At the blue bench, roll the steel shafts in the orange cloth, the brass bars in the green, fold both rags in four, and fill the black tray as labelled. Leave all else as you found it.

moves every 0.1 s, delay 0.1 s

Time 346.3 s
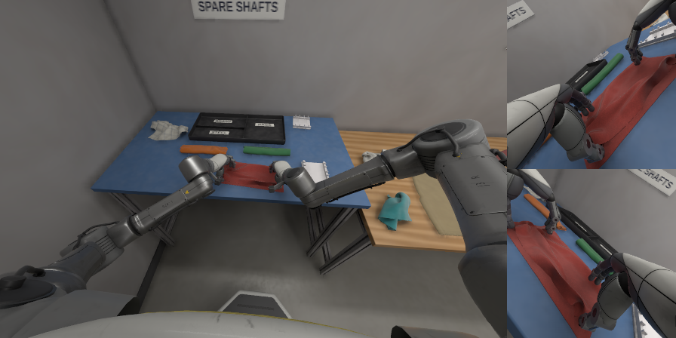C548 R525651369495597523478476595067t512510634i525593636m506593635r488593632e607561318 L469651378511597522457524413067t512491634i525407635m507408635r489407631e393622281 E505548

R504499495 L492499500
R505499496 L492499500
R504500496 L492499499
R503500496 L494499499
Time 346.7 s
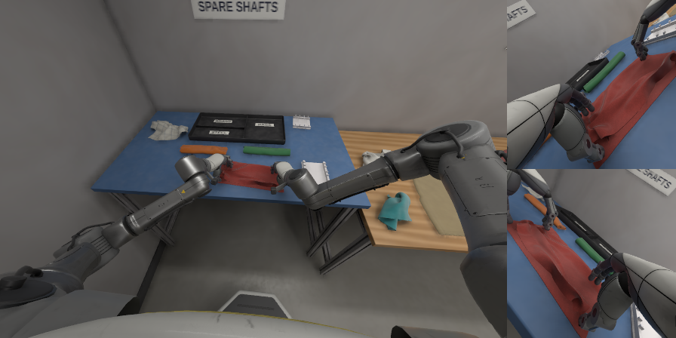C548 R527651368495597523478476595067t512510634i525593636m506593635r488593632e609561317 L465651378511597521457524413067t512491634i525407635m507408635r489407631e391621280 E505548

R502499496 L495499499
hold
hold
R501500499
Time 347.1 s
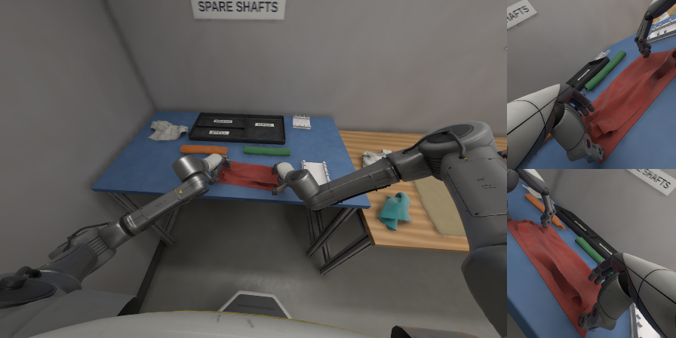C548 R527651367495597523478476595066t512510634i525593636m506593635r488593632e609561317 L464651378511597521457524413067t512491634i525407635m507408635r489407631e390621280 E505548

hold
Rt500498500
hold
R500499499 L501498499
R500497499 L501497499
R500495499500498500500e500494501 L501494498
R499492499501497500500e501490501 L501492498
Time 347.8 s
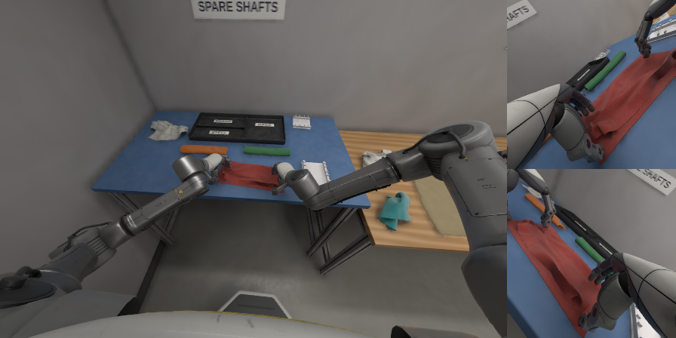C548 R527650367495597523478476595068t512509634i525593636m506593635r488593632e609560317 L464650378511597521457524413067t512491634i525407635m507408635r489407631e390620280 E505548

R497490499501497500500t500501500e500493501 L503491498
R495492499500497500500e497496502 L506492498
R493495501e496496503 L510495498
R491497503 L514497499
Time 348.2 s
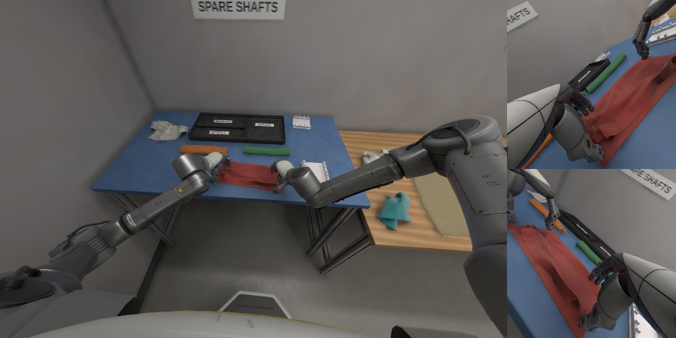C548 R525648367494597523474476593067t512509634i525593636m506593635r488593632e609557318 L466647378511597522457524413067t512491634i525407635m507408635r489407631e390620282 E505548

R491499503 L515499500
R492501502 L512501500
R495503501 L508503499e505502504
R498505500 L504505498e503501502
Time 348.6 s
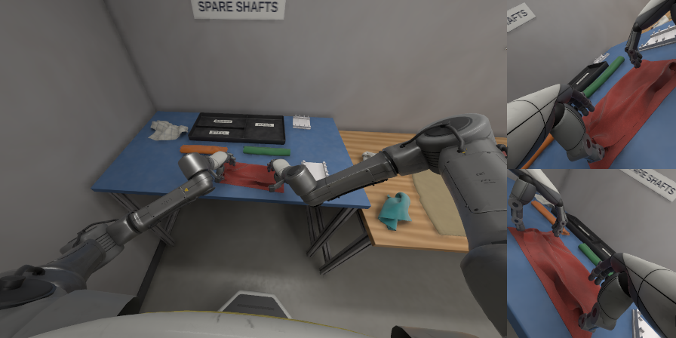C548 R522648369494597523474476593067t512509634i525593636m506593635r488593632e606558319 L471648378511597521457524413067t512491634i525407635m507408635r489407631e394622283 E505548

R500506499 L502506499e503502500
R500506499 L501507499e503502499
R500506499 L500506499
R500504499 L500504499
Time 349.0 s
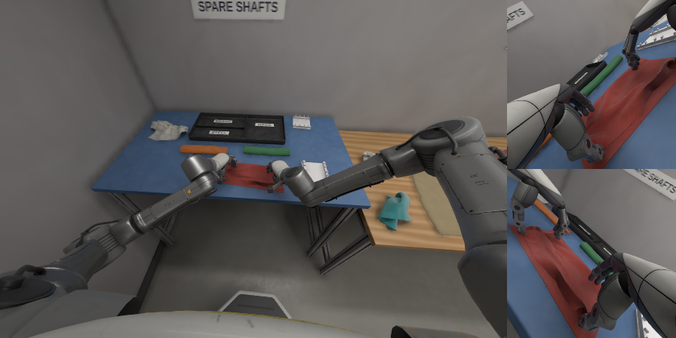C548 R522651369494597523474476593067t512509634i525593636m506593635r488593632e605561319 L472651378511597521457524413067t512491634i525407635m507408635r489407631e394622283 E505548

hold
R500502499
hold
Rt500499500
hold
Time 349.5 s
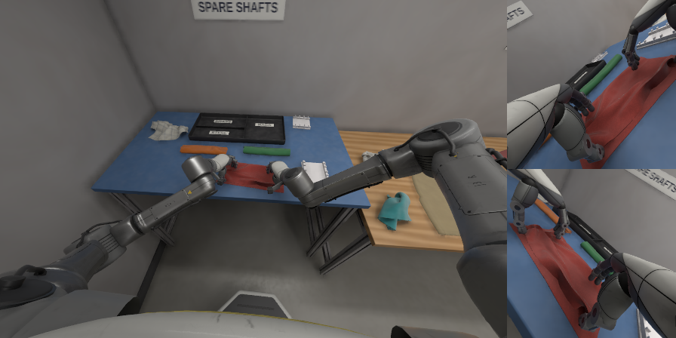C548 R522651369494597523474476594067t512510634i525593636m506593635r488593632e605561319 L472651378510597521457524413067t512491634i525407635m507408635r489407631e395623283 E505548

R501501499 L499501499
R502501498 L498501499t500501500
R503501498 L496501499
R505501497 L494501500
R506501497t499497500 L493501500
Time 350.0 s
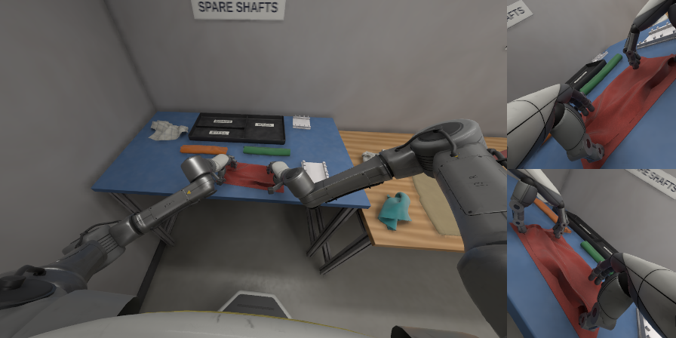C548 R522651369494597523474476594065t512511634i525593636m506593635r488593632e606561319 L471651378511597521457524413065t512489634i525407635m507408635r489407631e394622283 E505548

R507501497 L492501499t499503500
R507501497t499495500 L492501499
R508501497t499494500 L492501499t499505500
R508501496e504498498 L493501499
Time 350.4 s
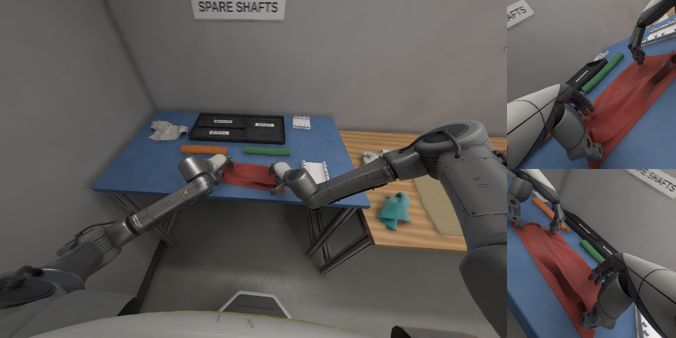C548 R525651368494597523474476594064t512512634i525593636m506593635r488593632e608561317 L468651378511597521457524413065t512489634i525407635m507408635r489407631e392621282 E505548

R507501496t499493500 L493501499
R507501497t499492500 L493501499t499505500
R507501497 L492501499t499506500
R507501496t499491500 L492501499
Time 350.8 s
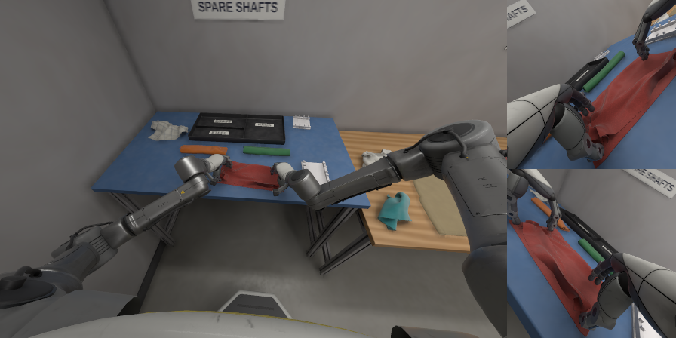C548 R527651367493597523474476593065t512511634i525593636m506593635r488593632e610560317 L465651378511597521457524413066t512489634i525407635m507408635r489407631e390621281 E505548

R506501496 L493501499t499506500
Rt499492500
Lt499507500
hold
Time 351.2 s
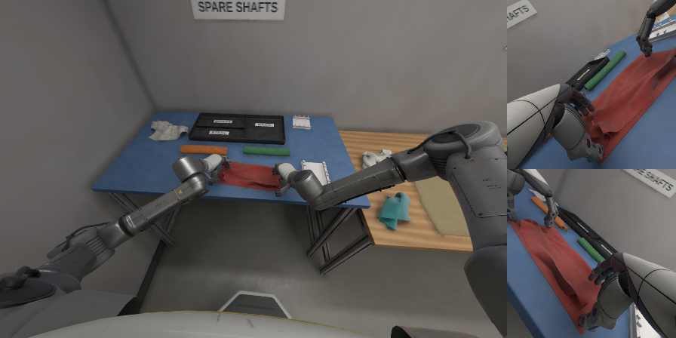C548 R528651367493597523474476594067t512509634i525593636m506593635r488593632e611560316 L464651378511597521457524413065t512489634i525407635m507408635r489407631e389620280 E505548

Rt499493499
Lt499508500
hold
R501500498
R500497498 Lt499509499
R498494498
R495492499t500499500
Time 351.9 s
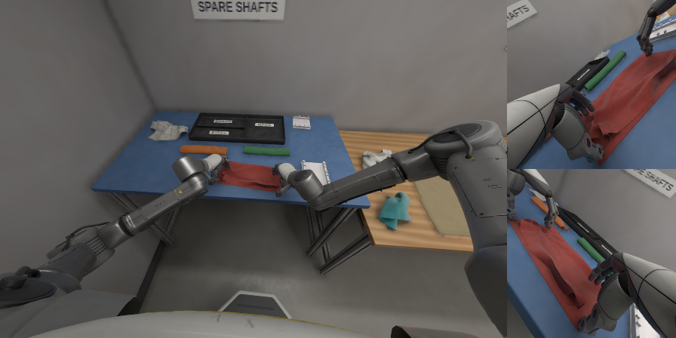C548 R528650366494597523474476594073t511504633i525593636m506593635r488593632e611560316 L464651378511597521457524413067t512491634i525407635m507408635r489407631e389620280 E505548

R493492501t501504501
R490494502t501506501
R487497503e487498508
R487500503 Lt499506500
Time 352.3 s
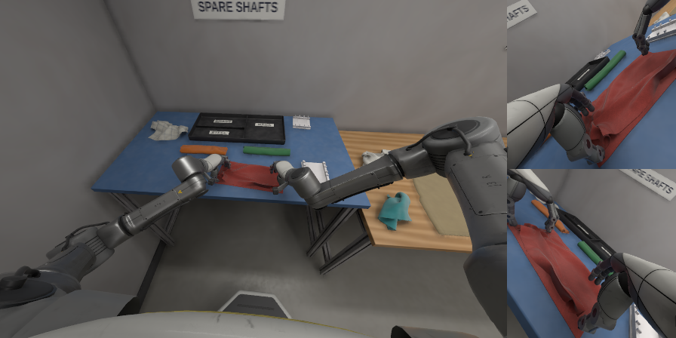C548 R525648367494597523474476593069t511507634i525593636m506593635r488593632e609559317 L464651378511597521457524413068t512492634i525407635m507408635r489407631e389620280 E505548

R489501502
R493502501 Lt499505500
R497504500
R499506499
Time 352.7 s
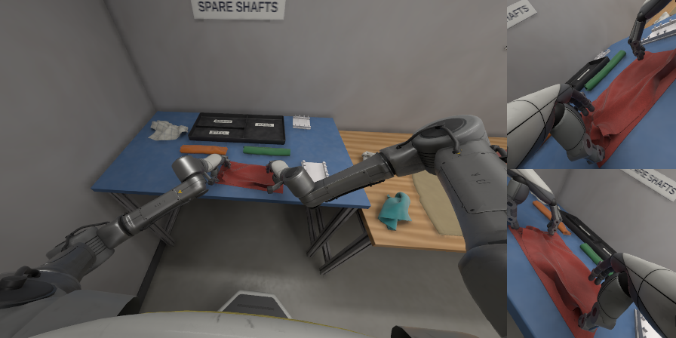C548 R521649368494597523474476593068t512509634i525593636m506593635r488593632e605560319 L464651378511597521457524413068t512492634i525407635m507408635r489407631e389620280 E505548

R500506499 Lt499504500
R500504499
R500503499
hold
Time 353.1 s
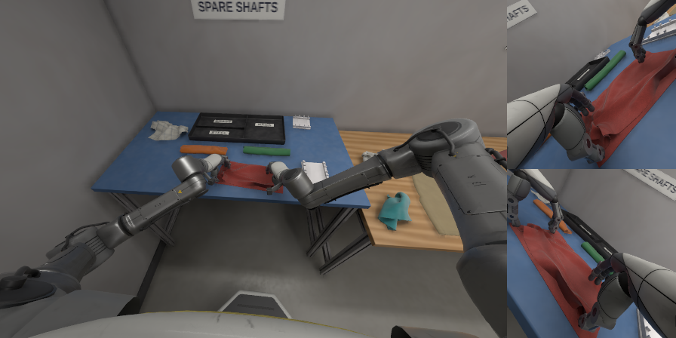C548 R521651368494597523474476593068t512509634i525593636m506593635r488593632e605561319 L464651378510597521457524413068t512492634i525407635m507408635r489407631e389620280 E505548

Lt499504499
Rt500500499
hold
L499501499
R500501499 Lt499503500
R500499499
R500496499t500501501
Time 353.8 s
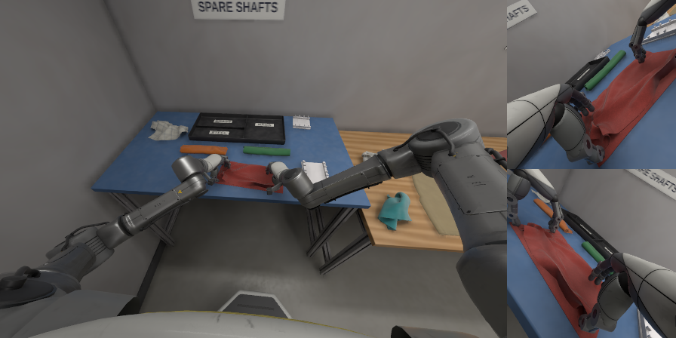C548 R521651368494597523474477594068t512509633i525593636m506593635r488593632e605561319 L463651378511597521457524413068t512492633i525407635m507408635r489407631e389620280 E505548

R499494499
R497493499 Lt500502500
R495495500
R495498501
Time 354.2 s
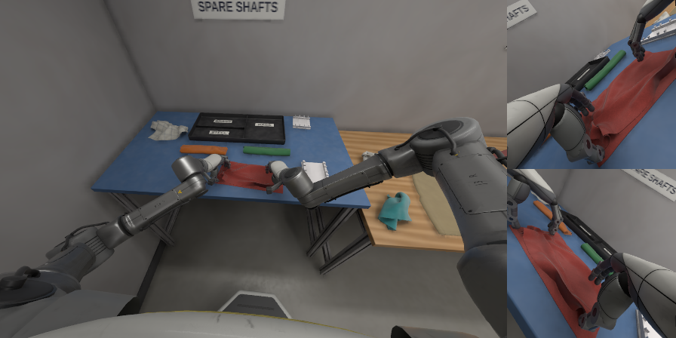C548 R520649368494597523474476593067t512510634i525593636m506593635r488593632e604560320 L463651378511597521457524413068t512492634i525407635m507408635r489407631e389620280 E505548

R497502501t500499500e494500503 Lt500502501
R499504500
R500504500
R500504499
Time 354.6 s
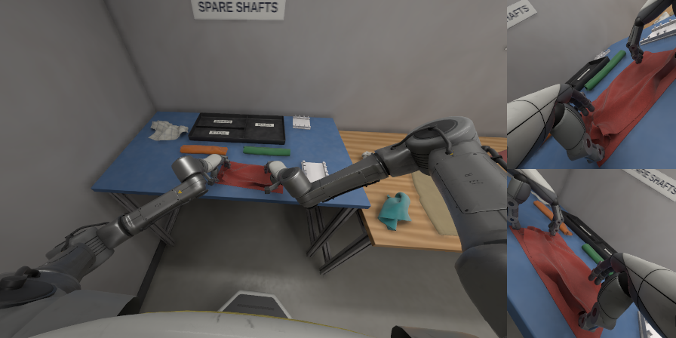C548 R519651369494597523474476593067t512509634i525593636m506593635r488593632e603561320 L463651378511597521457524413067t512491634i525407635m507408635r489407631e389620280 E505548

R500504499
hold
hold
Lt500502499
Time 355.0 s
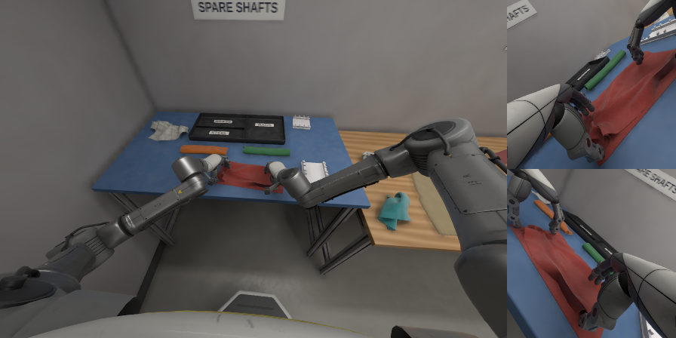C548 R519651369494597523474476594067t512509634i525593636m506593635r488593632e603561320 L463651378510597521457524413067t512491634i525407635m507408635r489407631e389620280 E505548

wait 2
R501502499
R503502498
R505502497
R507502497
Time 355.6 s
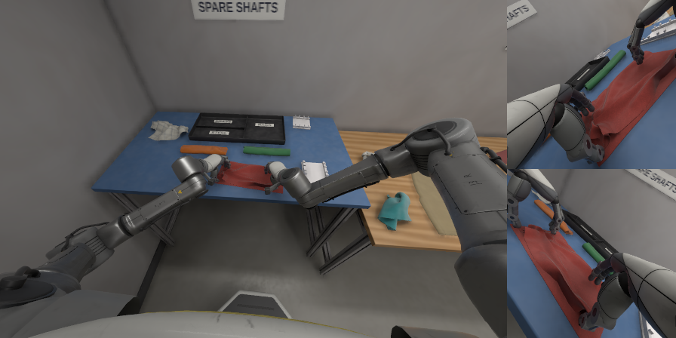C548 R520651369494597523474476594066t512511634i525593636m506593635r488593632e603561320 L464651378511597521457524413067t512491633i525407635m507408635r489407631e389620280 E505548

R508502497
R508502497t499496500
R508502497
R508502496t499494500 Lt500502501
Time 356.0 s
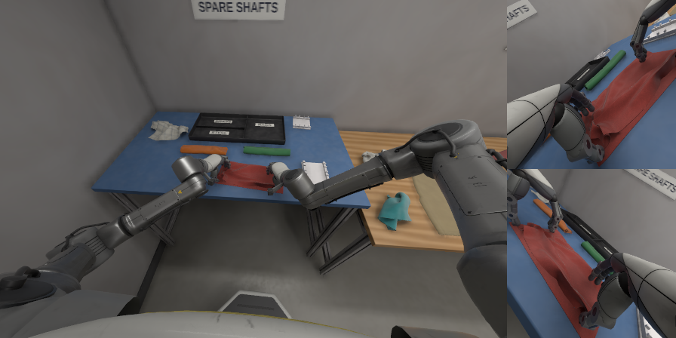C548 R522651368494597523474476594064t512513634i525593636m506593635r488593632e606561319 L464651378511597521457524413067t512491633i525407635m507408635r489407631e389620280 E505548

R509502496
R509502496t499493500
R509502497t499492499e506499497
R508502497t499491499e504499498
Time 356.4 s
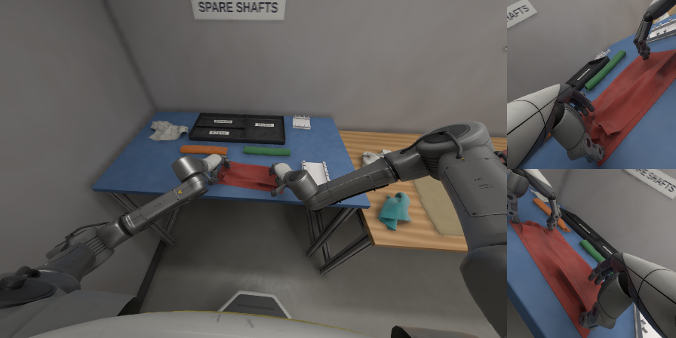C548 R525651367494597523474476594064t512512634i525593636m506593635r488593632e608561318 L464651378511597521457524413067t512491634i525407635m507408635r489407631e389620280 E505548

R508502497
R508502496t499492500
R507502496t499492500
R506502497
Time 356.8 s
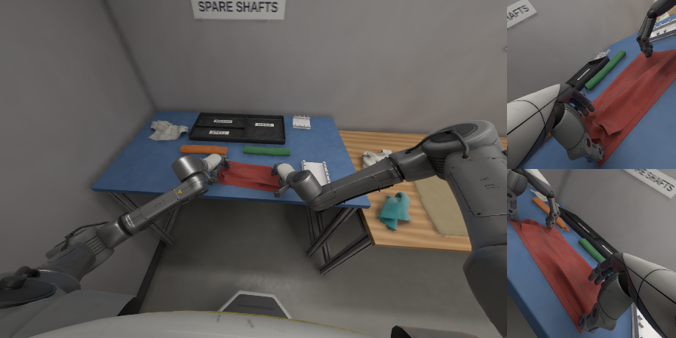C548 R528651366494597523474476594067t512510633i525593636m506593635r488593632e611560316 L463651378510597521457524413067t512491634i525407635m507408635r489407631e389620280 E505548

Lt500502499
Rt499493500
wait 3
R502502499500500500500 L499501499500500500500
R501503499499500499500 L498501499499500501500
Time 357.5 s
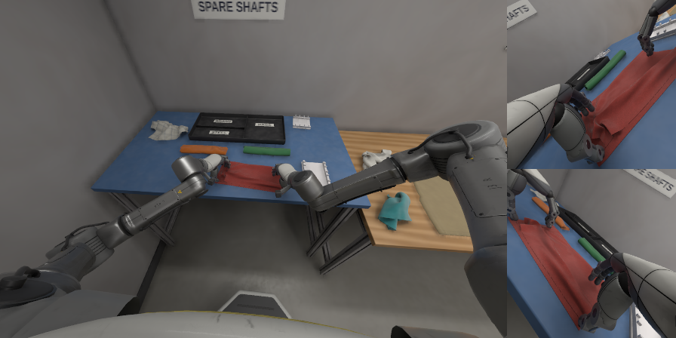C548 R528651366494597523474476594068t512509634i525593636m506593635r488593632e611560316 L464651378511597521457524413067t512491633i525407635m507408635r489407631e389620280 E505548

R501503499498500499500t499494500 L497502499498500501500
R501503499497499499500 L496502499498500501500t500502501
R501503499497500499500 L496502499497500502500
R501504500497500499500 L497502499497500502500
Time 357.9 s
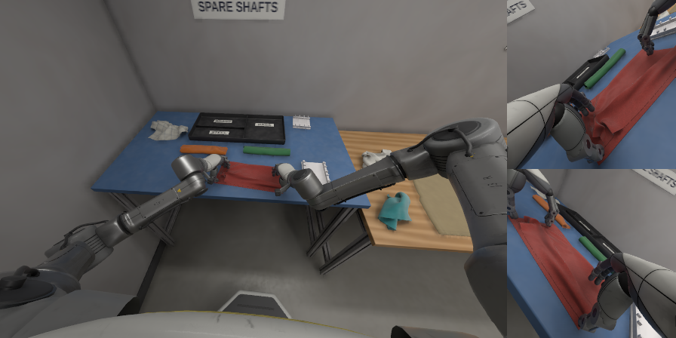C548 R528651366495598519473480594068t512509634i525593636m506593635r488593632e610558317 L462651378509598518457521412065t512489634i525407635m507408635r489407631e388618282 E505548

R501504500496500499500 L498503500496501503500t499505500
R501504500495500499500 L499503500495501503500t499506500
R500505500494500498500t499495500 L499504500494500503500t499507500
R500505500494500498500e491489506 L499504501494500503500t499508500
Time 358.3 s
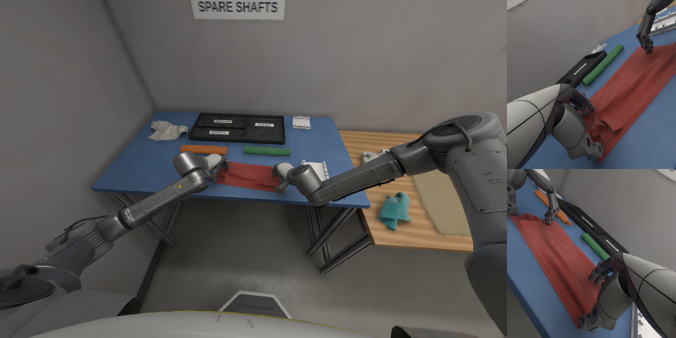C548 R528652366496599512473487596068t512508634i525593636m506593635r488593632e608555319 L462652378506599512456513411063t512487634i525407635m507408635r489407631e388616286 E505548

R501505500494500498500 L499504500494500504500t499509499
R501505499495500499500 L499504500495501503500t498510499
R501504499497500499500 L499503499497501502500
L499502499t498510500
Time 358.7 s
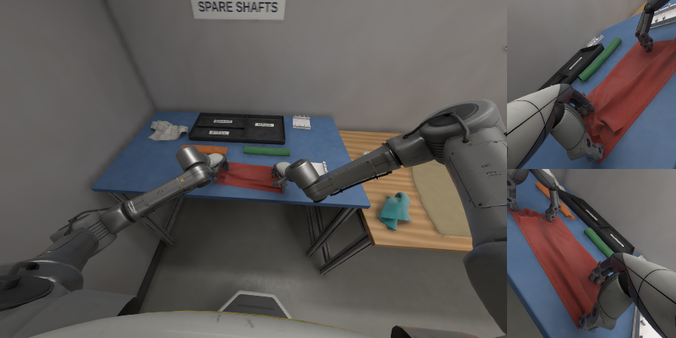C548 R528653366499600504473496596068t512508634i525593636m506593635r488593632e604551320 L462653378502600504456504410065t512489634i525407635m507408635r489407631e389614290 E505548

R501502498500500500500
Rt499496500 L498501499500500500500
hold
hold
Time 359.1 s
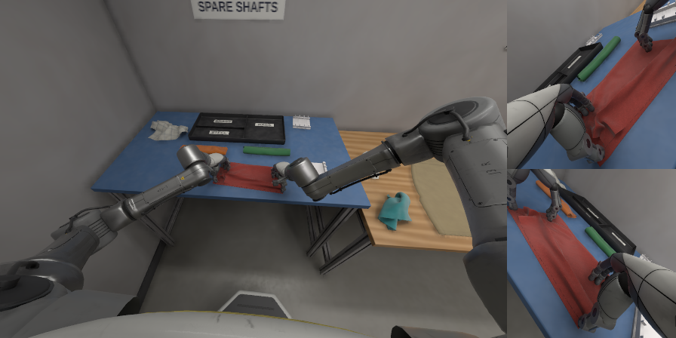C548 R528653366499600503473497596068t512508634i525593636m506593635r488593632e604550320 L462653378501600503456503410069t511493634i525407635m507408635r489407631e389613290 E505548

Rt500503500i500498500m500499500r500497500 L499502498t499502500i500501500r500501500
R501503498500500500500t500499500i500500499m500500501r501500500 L499502498499500501500t500493500i500504500m500502500r500505500
R501503499498500499500t500501500i500499500m500499500r500499500 L500502499498500501500t501485500i500508500m500504500r500506500
R501503500497500499500i500501500m500501500r500501500 L500502500497500501500t501481499i499510500m500505500r500505500
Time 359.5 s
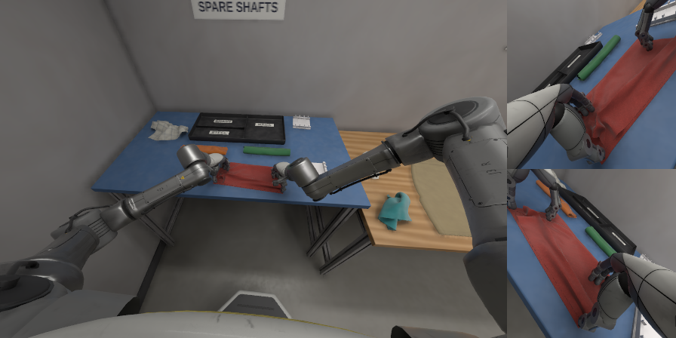C548 R528653366500600501473499596067t512509634i525592635m506593636r489592632e604550321 L462653378500600501456501410063t512489634i525411635m507409635r489411631e389613291 E505548

Rr500501500 L500502500t501487499m500505500r500505500
Lt500494499i500506500m500507500r500507500
Lt499499500i500506500m500508500r500509500
Ri500502500 Lt499502500
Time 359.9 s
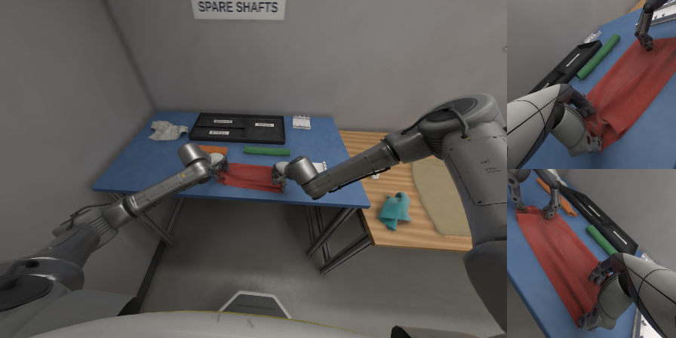C548 R528653366500600500473500596067t512509634i525592635m506592635r489593632e603549321 L462653378500600500456500410045t514477633i525416636m507416635r489419631e390613292 E505548

Rt500501499 Lm500504500r500505500
Rt500500499i500503500m500502500r500501500 Lm500503500r500503500
Rt499496500i500507500m500506501r500505500 L500502499t499505501i500500501m500498501r500497501
R501502500499502500500t499491500i500511500m500511501r500508500 L500502500499499501500t497516502i500488502m500485502r500483502
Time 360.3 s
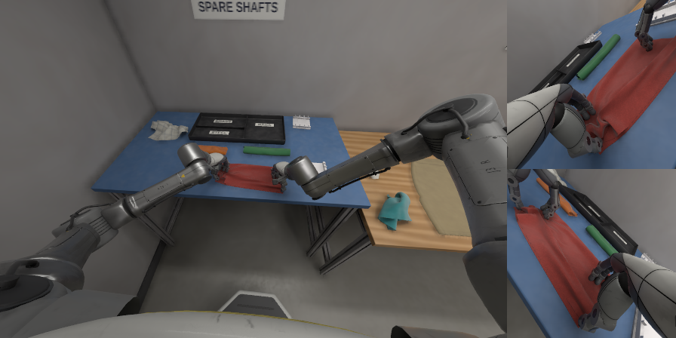C548 R528653366500600500473500596069t512508633i525593635m507593635r489595632e603549321 L462653378501600500456501410045t514479634i525417636m507419635r489423631e390613292 E505548

R501502502499503500500t498486499i500516499m500516500r500510500 L501503501499498501500t496525501i500480501m500476501r500476501
R501503503499503500500t498486499i500517498m500520500r500510500 L501503502499498501500t496524499i500474499m500476500r500473499
R501503504499503500500t499491500i500509500m500520499r500509500 L501504504499498501500i500475496m500479498r500482498
R501503504499504500500t499497501i500501501m500517499 L501503504499497501500i500482496m500483498
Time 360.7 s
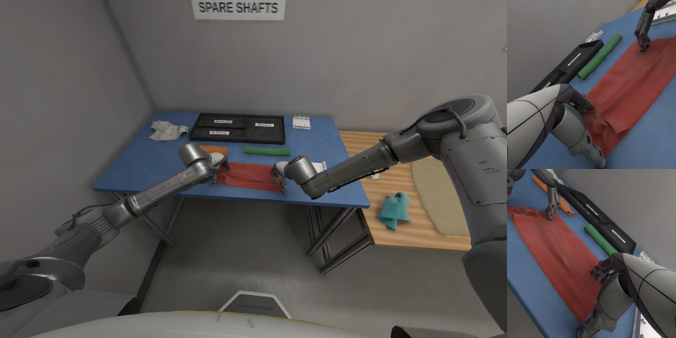C548 R528653368500600500477500597104t509492633i525614634m507609635r489608632e603550322 L462653379500600500458500409096t509507634i525392636m507396636r489393632e391613293 E505548

R501503504499504499500i500496502m500512499 L501503504t500501500i500493498m499485498
R502502503500504499500 L502502503499498500500i500503501
R502502503499503500500t500501500i500498500m499504500 L502501503500498500500i500505502
R502501503499504500500i500498500m499500500 L501501502500497500500t500493502i500506502m500505502r500503500
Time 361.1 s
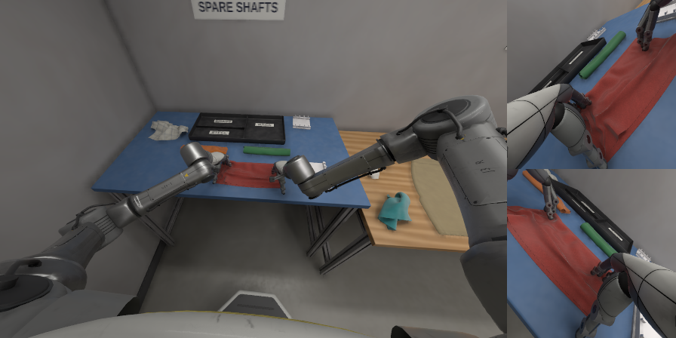C548 R528654369500600501481499598104t509493634i525610635m507619634r489610632e602551322 L463654380500600500461500408104t509508634i525389635m506383634r489390631e393614293 E505548

R502501503499504500500m499498500 L501501502t500483503i500508502m500511502r500504500
R502501503499504500500i499499500m499496500 L501501503499497501500t500476504i499512503m500513502
R502501503499503500500m498495501 L501501502t500481502i499509502
R502501503499503499500m498494501 L501502501499498500500t499489501r500501500
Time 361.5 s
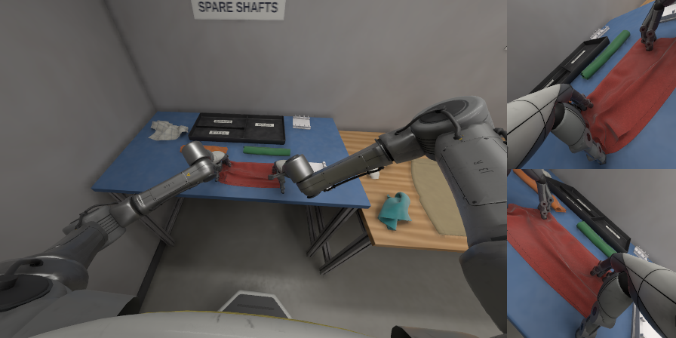C548 R528654370500600500486500599104t509493634i525609635m507616634r489610632e601551322 L463653382500600500464500407084t511494637i525396637m506393636r489394631e393614294 E505548

Rm499494501 Lt498498500i500501500m500502500r500501500
Rm499495501 L500503500500499500500t497505499i500498500r500502500
R501502499499501500500m499495501 Lt497508499i500495499m500499500
Ri500501500m499495501 Lt498510498i500493499m500498500
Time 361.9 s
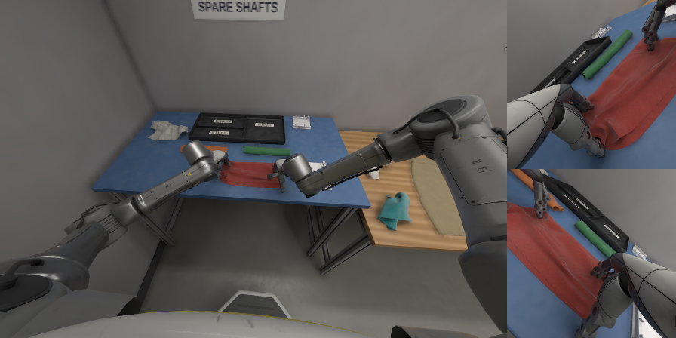C548 R528654371500600500487500599102t509493634i525609635m507613635r489610632e600551323 L463653382500600501465501406078t511491637i525398638m506396636r489396631e394615294 E505548

Rm499494501 Lt498510498
Lt498507498i500495499m500498500
Rm499494501 Lt499505499i500496499m500498500
Ri500501500m499494501 Lt499503499
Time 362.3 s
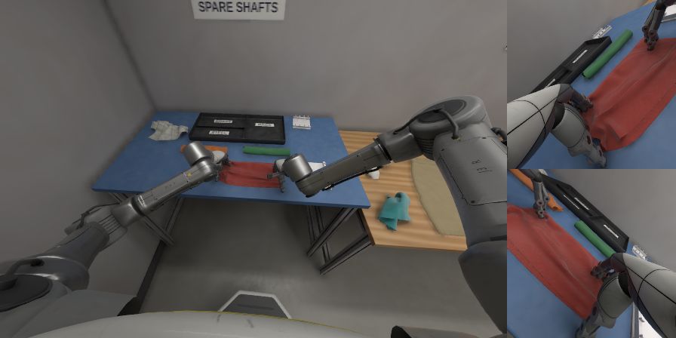C548 R528654371500600501488499599102t509493634i525609635m506612635r489610632e600551323 L463653382500600501465501406091t510502635i525394637m507395635r489396631e394615294 E505548

Rm499493502 Lt499505499i500497499m500495500r500494500
Li500497499m500494500
R501500498 L500500499m499493500
R501498498m499493501 L501497499i500497498m499494500
